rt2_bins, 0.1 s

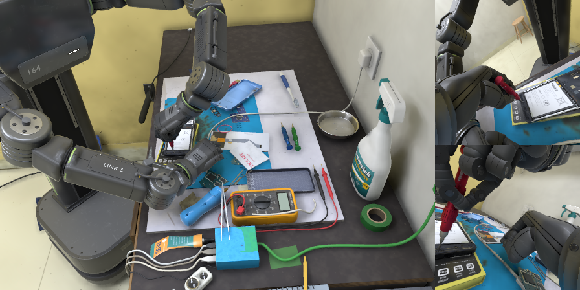R 553 129 38, -27 67 -69, 19 74 64, 0, tips 18 36 68, 15 37 103, 5 36 63, -8 34 55, -18 32 50. L 477 71 83, -12 6 -99, 61 79 -3, 0, tips 12 -34 103, 24 -50 106, 5 -42 101, -9 -36 47, -19 -35 43. Camera 1048 -332 707, -51 51 -69, 73 68 -5

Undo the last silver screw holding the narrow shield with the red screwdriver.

0 128 128 128 128 128 128 255 128 128 128 128 128 128 128 128 128 128 128 128 128 128 128 127 128 129 128 128 128 255 129 128 128 127 128 127 128 128 128 128 128 128 128 128 128
